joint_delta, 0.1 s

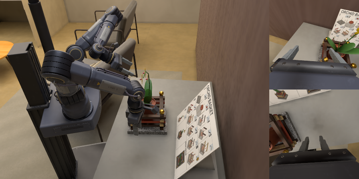R joints 75 21 60 118 -47 55 38, 343 -369 182, 0 0 -100, -44 -90 0, 36. L joints 11 54 75 142 -115 95 117, 379 32 267, 81 -8 -58, -10 -99 1, 110. Torso joints 573. Base. Camera 255 -1082 937, 10 80 -59, 98 -17 -6

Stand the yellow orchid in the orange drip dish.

R499500500500499500501500 L533478525509515497489501 B500500500
